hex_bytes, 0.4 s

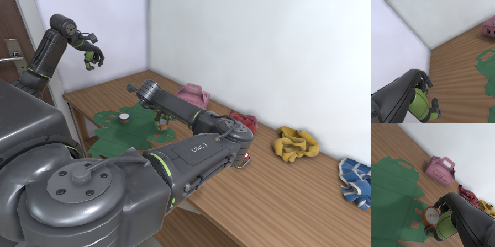R -36 479 603, 0 100 0, 53 0 85, 27, tips 14 19 125, 15 75 125, 6 45 63, -10 43 56, -22 41 51. L -379 369 834, 0 100 2, -27 2 -96, 18, tips 17 -24 106, 17 -70 108, 6 -44 75, -10 -40 66, -21 -39 59. Base. Camera 540, 8 61 79, 99 -12 0

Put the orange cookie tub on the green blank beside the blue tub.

C4B61A8247FB7FE542E088008008008008008008008008008008008008008008007FB7FF802800800800CFC800800800800800800800800800800800800800800800800800800
